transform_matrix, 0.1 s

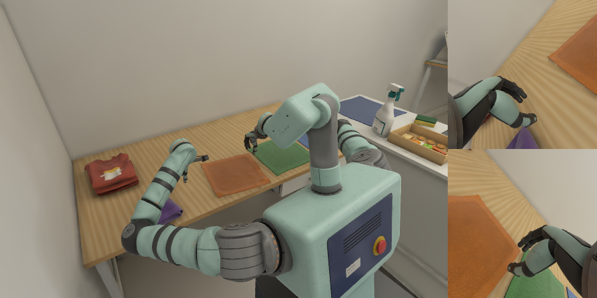R 609 -184 871, 4 0 -100, 100 -8 4, 36, tips 13 15 105, 18 64 106, 4 63 105. L 608 156 877, 0 0 -100, -100 9 0, 35, tips 13 -16 104, 18 -63 105, 4 -63 105. Base. Camera -162 439 1523, 71 -44 -55, -55 -83 -4
right matrix: 0.076 0.996 0.036 0.609 0.997 -0.076 -0.002 -0.184 0.001 0.036 -0.999 0.871; gripper: 0.036; thumb: 0.013 0.015 0.105; index: 0.018 0.064 0.106; middle: 0.004 0.063 0.105
left matrix: -0.088 -0.996 -0.003 0.608 -0.996 0.088 0.001 0.156 -0.001 0.003 -1.000 0.877; gripper: 0.035; thumb: 0.013 -0.016 0.104; index: 0.018 -0.063 0.105; middle: 0.004 -0.063 0.105
base: 0.000 0.000 0.000

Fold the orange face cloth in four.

right matrix: 0.110 0.994 0.027 0.600 0.994 -0.110 -0.005 -0.185 -0.002 0.027 -1.000 0.867
left matrix: -0.114 -0.993 0.007 0.613 -0.993 0.114 -0.004 0.118 0.004 -0.007 -1.000 0.873; gripper: 0.036; index: 0.018 -0.064 0.105
